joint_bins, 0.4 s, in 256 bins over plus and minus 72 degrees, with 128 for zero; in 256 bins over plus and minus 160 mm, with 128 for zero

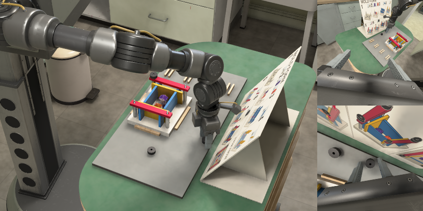R joints 93 8 -127 60 -58 20 -62, 637 -177 27, 0 0 -100, 48 -88 0, 44. L joints 49 74 -25 111 -67 21 -107, 511 370 295, 43 -68 -59, -85 -53 0, 110. Torso joints 808. Base. Camera 821 -1314 1246, -21 70 -68, 96 28 -1

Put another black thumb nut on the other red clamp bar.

128 128 128 128 128 128 128 9 128 128 128 128 128 128 128 255 128 128 128 128
